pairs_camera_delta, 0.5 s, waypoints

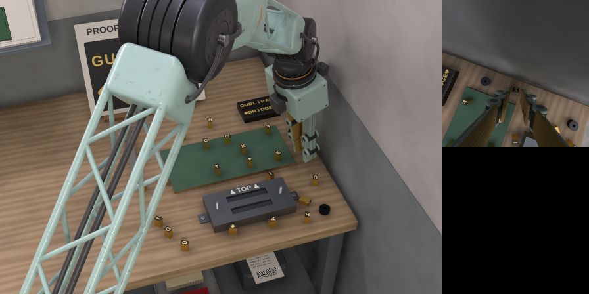R 197 1 1468, 18 63 75, 50 60 -62, 27. Base. Camera 1077, -1 -71 -70

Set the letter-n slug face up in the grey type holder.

position x=+0 y=+5 z=+5 rotation rx=+0.2 ry=+0.0 rz=+0.0 grip=-27 | base forward=+0 left=+0 turn_left=+0.0
